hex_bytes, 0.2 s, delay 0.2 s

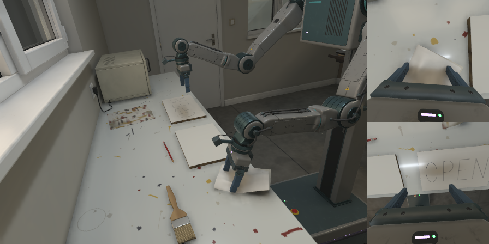R -35 381 1154, 0 100 0, -22 0 97, 110. L 100 550 617, -29 96 -1, -4 0 100, 97. Camera 565, -5 45 89, 99 11 0

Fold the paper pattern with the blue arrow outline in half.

80080080080080080000086D7BE82183F8156FD171
